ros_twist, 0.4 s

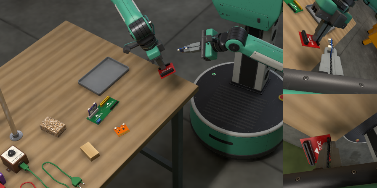R 593 -168 121, -19 33 -92, -74 -67 -9, 4. L 553 -75 215, 12 -88 -47, -80 -36 47, 1. Camera 1812 534 1427, -58 -39 -72, -50 86 -6

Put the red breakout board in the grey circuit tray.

right_twist: {linear: {x: -0.082, y: 0.010, z: 0.028}, angular: {x: 0.13, y: 0.35, z: -0.44}}
right_gripper: {position: 0.000}
left_twist: {linear: {x: 0.028, y: -0.038, z: -0.029}, angular: {x: 0.18, y: -0.62, z: 0.13}}
left_gripper: {position: 0.000}
